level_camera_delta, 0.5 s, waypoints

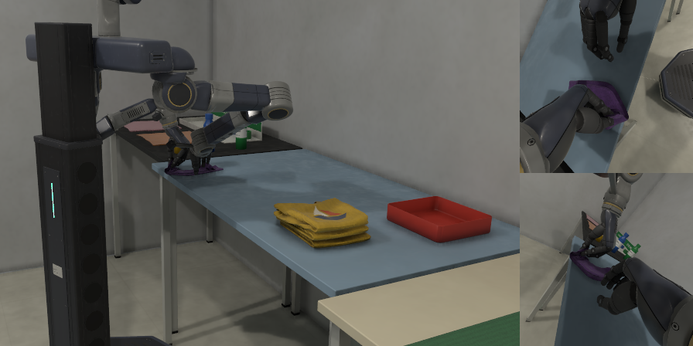R -216 516 2043, -6 91 42, -13 -42 90, 20, tips 15 29 124, 21 64 125, 4 65 125, -13 65 122, -28 67 109. L -313 527 2153, -31 95 5, -94 -31 16, 0, tips 14 -39 125, 22 -51 126, 4 -50 126, -12 -47 121, -27 -49 109. Base. Camera 564, 1 25 97, 100 -2 0

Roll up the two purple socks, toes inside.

R500500500500500500501t500500500i500500500m500500500r500500499l500500500 L503505500500500499500t504467485i498517493m501509495r500500500l500500500 B500500500
